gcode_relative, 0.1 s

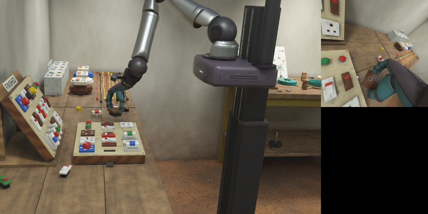R 461 -154 94, 0 0 -100, 61 -79 0, 49, tips 16 13 124, 24 77 125, 7 77 125, -10 43 56, -22 42 50. Base. Camera 549 1355 559, -18 -94 -28, -98 17 6

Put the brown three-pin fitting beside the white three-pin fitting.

G91 G1 X-4.9 Y16.6 Z0.0 A0.0 B0.3 C-3.9 S33.9
